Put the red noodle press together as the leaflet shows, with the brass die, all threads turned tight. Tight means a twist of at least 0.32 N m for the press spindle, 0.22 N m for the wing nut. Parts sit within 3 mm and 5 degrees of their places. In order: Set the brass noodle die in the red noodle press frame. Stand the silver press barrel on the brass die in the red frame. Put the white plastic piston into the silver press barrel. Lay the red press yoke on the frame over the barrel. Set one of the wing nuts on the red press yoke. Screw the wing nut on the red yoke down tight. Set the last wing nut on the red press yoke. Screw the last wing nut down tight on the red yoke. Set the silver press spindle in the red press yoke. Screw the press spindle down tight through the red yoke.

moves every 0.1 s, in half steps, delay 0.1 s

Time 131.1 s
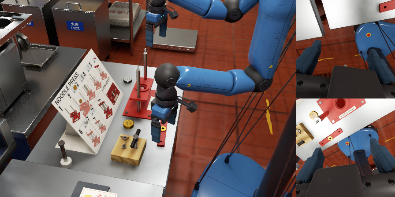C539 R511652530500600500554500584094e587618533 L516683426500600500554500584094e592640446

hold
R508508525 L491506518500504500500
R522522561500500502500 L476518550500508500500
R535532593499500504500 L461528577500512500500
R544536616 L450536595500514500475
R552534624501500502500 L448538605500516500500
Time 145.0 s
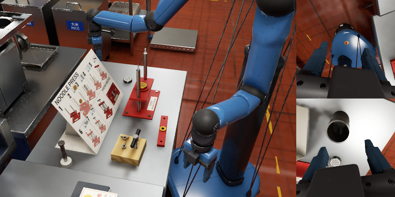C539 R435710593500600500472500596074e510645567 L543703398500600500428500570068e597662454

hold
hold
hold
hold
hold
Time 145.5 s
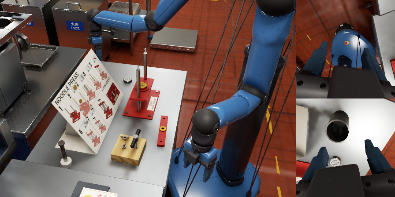C539 R435710594500600500472500596074e511645567 L543702398500600500428500570068e597662454

R481510483
R464526469
R473550475
R490566491
R499562498
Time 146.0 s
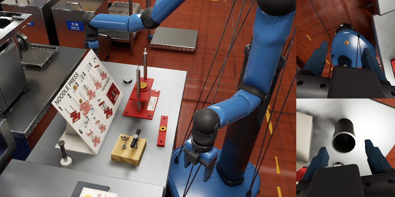C539 R430719589501600500472500596074e504640567 L543702398500600500428500570068e597662454

R500546500
R502524500
hold
R500500500
R500498500500500500460
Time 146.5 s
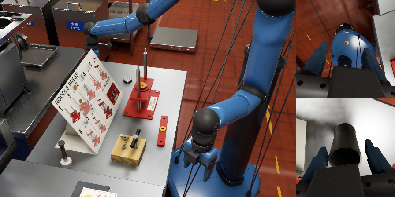C539 R430727589500600500472500596074e501638568 L543702398500600500428500570068e597662454

R500498500500500500460
R500500500500500500460
R500500500500500500460
R500500500500500500460
R500500500500500500490
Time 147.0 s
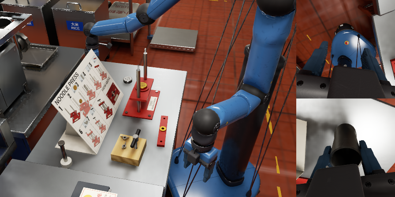C539 R430727589500600500472500596053e501638568 L543702398500600500428500570068e597662454

R500500500500500500490
R500500502500500500490
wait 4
R512472495
R523444489
R540434479
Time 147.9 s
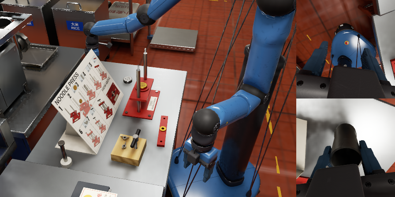C539 R432724588501600500472500596053e507643566 L543702398500600500428500570068e597662454

R557438469
R571442462500500498500
R583440454
R592438444501500496500
R594444434
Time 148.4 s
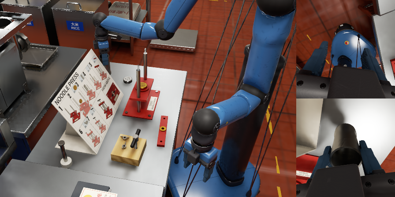C539 R447709580501600501472499596053e524654559 L543702398500600500428500570068e597662454

R586454424502500499500
R566466407502500500500
R539474390500500502500
R511482379498500501500
R491488374498500501500
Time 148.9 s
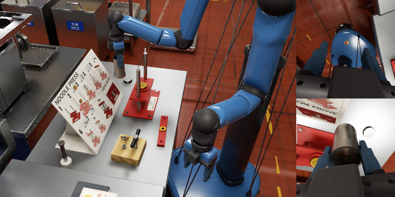C539 R467698556501600503472498596053e543661551 L544702398500600500428500570068e597662454

R480488378498500501500
R479488390496500501500
R483488409
R487490435
R494492466
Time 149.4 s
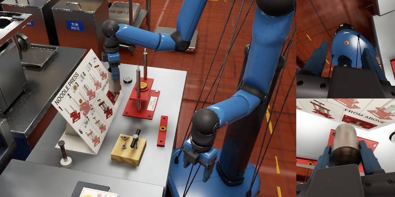C539 R463695524500600501472499596053e536659543 L543702398500600500428500570068e597662454

hold
hold
hold
R498490500 L500494500
R498476500e496480499 L500480500e500482500
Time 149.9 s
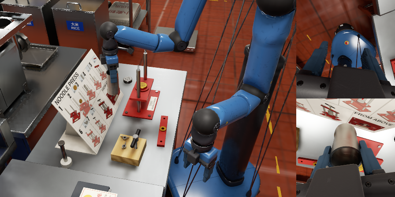C539 R462695522500600500472500596053e536659543 L543702398500600500428500570068e597662454

R500460500e498464500 L502464499e500464500
R502454500e500458500 L502458500e500458500
R502460500e500460500 L502462500e500460500
R502472500e500470500 L502474500e502470500
hold
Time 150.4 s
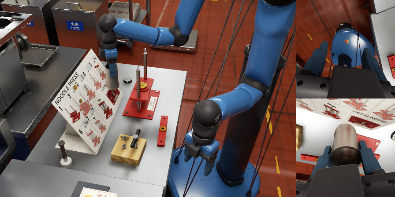C539 R462686522500600500472500596053e536650543 L543693398500600500428500570068e597653454

hold
R500494498
hold
hold
B500500498
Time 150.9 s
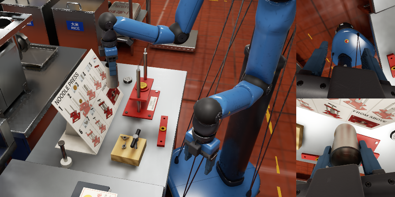C539 R462685522500600500472500596053e536649543 L543693398500600500428500570068e597652454

B500501491
B501502480
B502502468
B502503456
B502504447
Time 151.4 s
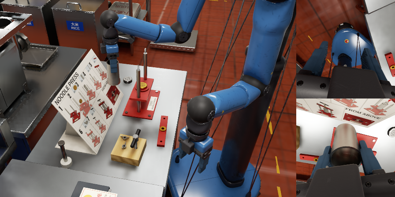C539 R463685529500600500478500598053e538649546 L537692400500600500433500574068e594652453

B503504439
R502496500 B504504433
B504505428
B503505425
B503505426
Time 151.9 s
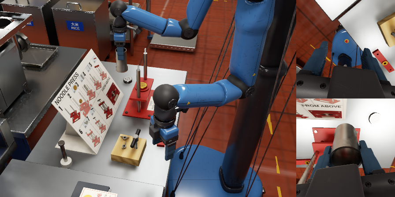C539 R473685560500600500505500600053e552649557 L510692417500600500455500589068e578652452

B504505427
B504505431
B503505436
B502504445
B502503454
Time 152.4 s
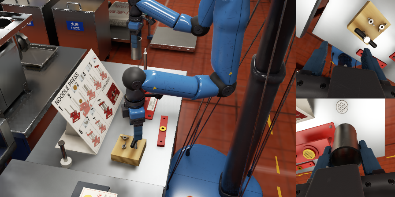C539 R491685587500600500531500595053e565649563 L489692439500600500480500598068e564652455

B502502464
B501502475
B501501488
hold
hold
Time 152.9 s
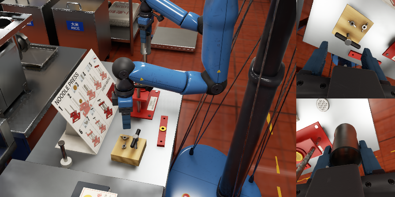C539 R500685596500600500541500591053e570649565 L482692449500600500490500599068e560652457

hold
hold
hold
R485496468500496500500
R467496432500494502500
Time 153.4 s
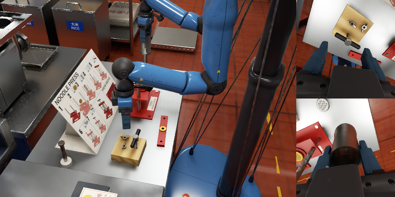C539 R500685596500600500541500591053e570649565 L482692449500600500490500599068e560652457

R454496409501492502500
R449498395501488502500
R451498387500488502500
R459498387500488502500
R477500383500488502500
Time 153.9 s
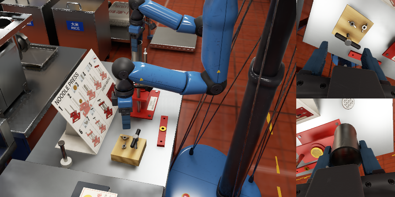C539 R486686568499600501531499595053e563647557 L482693448500600500490500599068e560652457

R497502384498488500500
R525506395499490498500
R546512412499492498500
R552514445498492500500
R549514475
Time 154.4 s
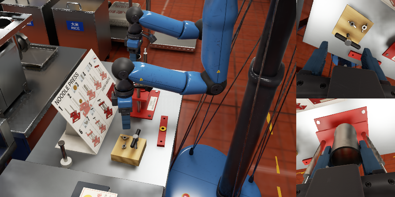C539 R489688542500600501522499597053e567648551 L482693449500600500490500599068e560652457

R531508493
R510500500
hold
hold
R500518498
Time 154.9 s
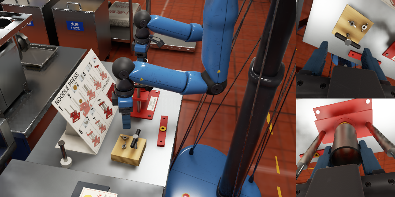C539 R496691538500600500520500598053e573650551 L482692449500600500490500599068e560652457

R500536498500498498500
R502532500
R502520500
R502518500
R500516500
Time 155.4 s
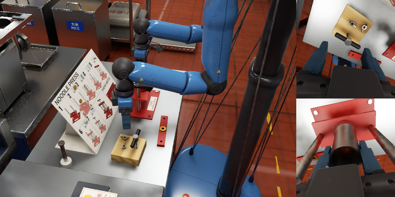C539 R496698538501600500519500598053e574650551 L482692449500600500490500599068e560652457

R500506500
hold
hold
R500500498500500500521
hold
hold
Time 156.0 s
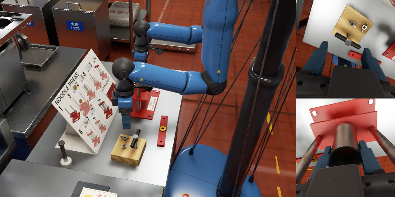C539 R496700538501600500519500598053e574650551 L482692449500600500490500599068e560652457

hold
hold
hold
hold
R525492498 L473488493
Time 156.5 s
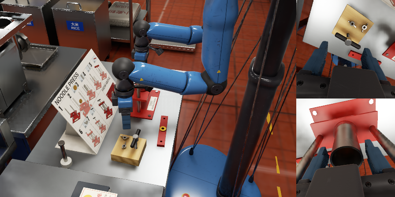C539 R496700538500600500519500598074e574650551 L482692449500600500490500599068e560652457

R552484496 L443482488
R572480507500502500500 L416494482
R579480530498506500500 L397512477500500500477
R575484564498510500500 L386522477
R566488592500512498500 L388526479
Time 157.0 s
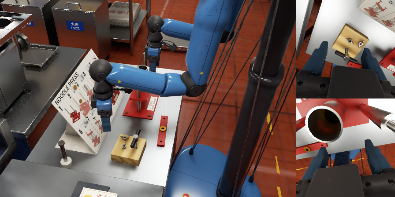C539 R512696542500600499523501597074e588652554 L462693444500600500490500599067e542652455

R556490608502514499500 L388528479
R549492613502516500500 L390530479
R545492610500516500500 L395530483
R541494601502514499500 L402528487
R534494582502510499500 L423522496
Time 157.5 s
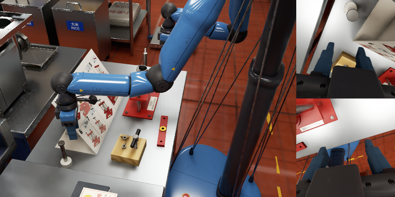C539 R527693571500600499536501593074e602652553 L431701439501600500490500599045e513644451

R523496559502508499500 L446516501
R512498534 L472508504
L491500502
R501500502
hold
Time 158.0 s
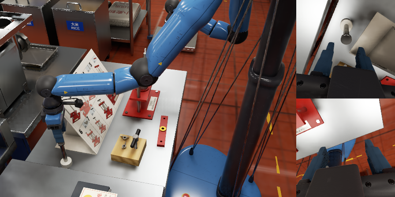C539 R531693582500600500540500592074e602652550 L421704439500600500490500599045e500638449

L500504500
L494524501
L490544500
L492550500
L498548500
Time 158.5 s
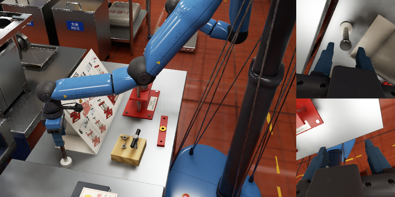C539 R531693582500600500540500592074e602652550 L420711439500600500490500599045e498636449

L500540500
L500532500
L500518500
hold
hold
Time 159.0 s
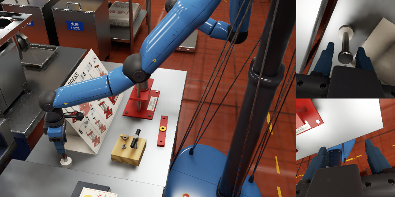C539 R531693582500600500540500592074e602652550 L420719439500600500490500599045e494633449

L502500500500500500460
L502500500500500500460
L500498500500500500460
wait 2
L500500500500500500466
hold
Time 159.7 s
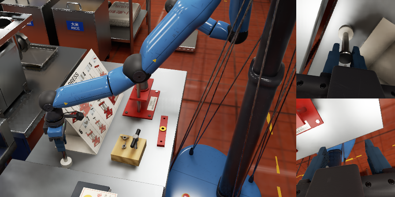C539 R531693582500600500540500592074e602652550 L420719439500600500490500599025e494633449

hold
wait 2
L512464501
L526430504
L545416509
L565418512
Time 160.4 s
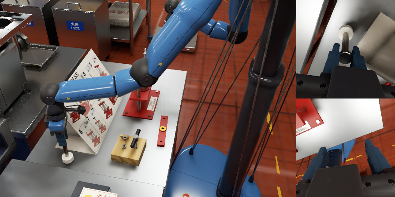C539 R531693582501600500540500592074e602652550 L425707440500600500490500599025e504640450

L579418515
L586416519
L580426519
L564444516
L541466510
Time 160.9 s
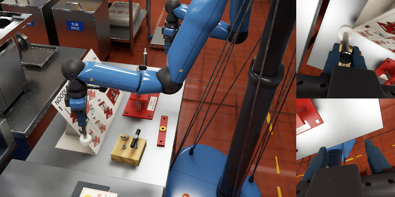C539 R531693582500600500540500592074e602652550 L446687444500600500490500599025e523648453

L517484504
hold
hold
hold
L500496500 B493502500
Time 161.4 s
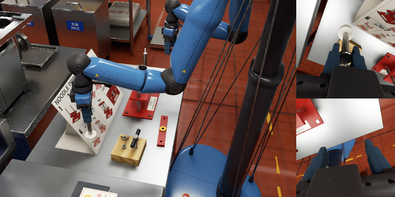C539 R531693582501600500540500592074e602652550 L448686445500600500490500599025e524649453

B480505500
B466509500
B456511500
B448513500
B443514500
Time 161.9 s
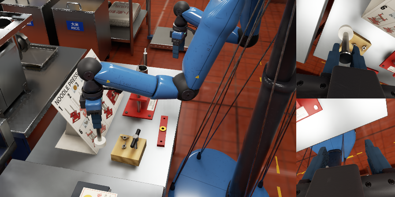C539 R544693572501600500540500592074e613652542 L461686435500600500490500599025e535649445

B444515501
B449513501
B456511500
B466509500
B479506500
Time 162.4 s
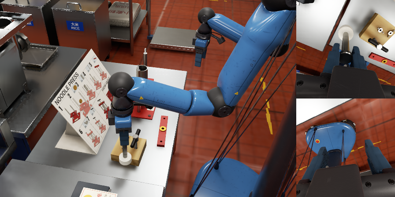C539 R568692553500600500540500592074e637652523 L485685416500600501490499599025e559649426

hold
L495502505498500500500
L492502506
hold
hold
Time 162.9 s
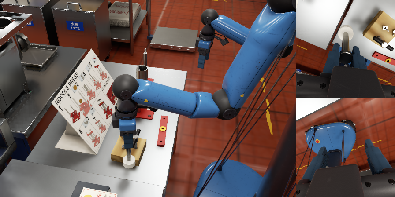C539 R569693551501600500540500592074e641652520 L486686414500600500490500599025e563649422

hold
L513496538501500502500
L519496585
L522496614501500502500
L526494630503500503500
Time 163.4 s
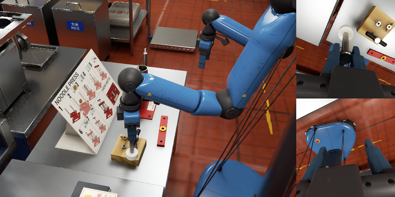C539 R570692550500600500540500592074e641652520 L490685426499600500489500599025e566650425

L529490635503500503500
L532486631505498503500
L532482629507498504500
L532480629507500504500
L530474631509500504500
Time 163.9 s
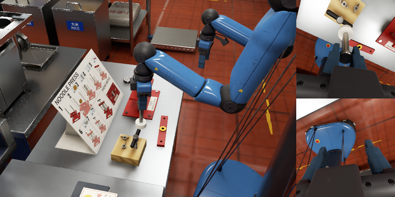C539 R570693551500600500540500592074e641652520 L498682462495600504489496599025e571650432

L530468631509500504500
L532462631512500503500
L530456629512500503500
L528448624514500503500
L524442623514500503500
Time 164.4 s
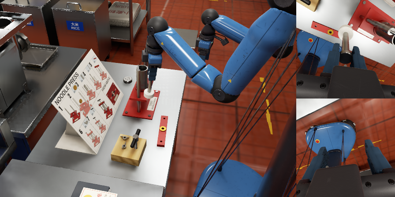C539 R570693551501600500540500592074e641652520 L507673498492599512489487598025e567648442

L506438621512500503500
L484438618
L462458604493502496500
L448480588482502491500
L449494566478502489500
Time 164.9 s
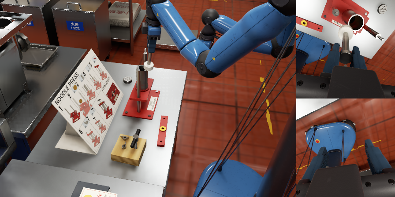C539 R570693551500600500540500592074e641652520 L504660529493599513489487599025e556638463

L460502546480502489500
L478502523487502495500
L495498505496500499500
hold
hold
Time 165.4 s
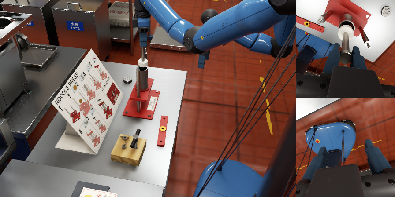C539 R570693551500600500540500592074e641652520 L497660538500600500490500599025e546623478

hold
hold
L498498501
L498498501
hold
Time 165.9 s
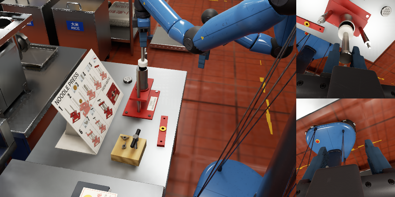C539 R570693551501600500540500592074e641652520 L497660538500600500489500599025e546622478

hold
L498512501
L495528503
L496528501
L498520500
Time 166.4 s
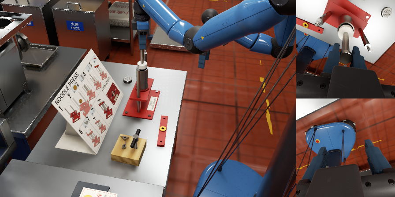C539 R570693551500600500540500592074e641652520 L496665538500600500489500599025e546622478

hold
L502500499
hold
hold
hold
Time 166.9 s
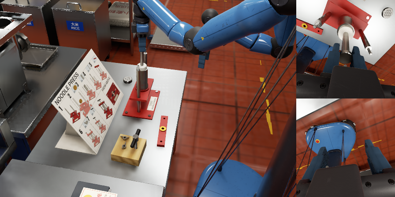C539 R570693551500600500540500592074e641652520 L496667538500600500489500599025e546623477

hold
L502498500
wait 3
L500510498
L500524498
L500534498
L502540500
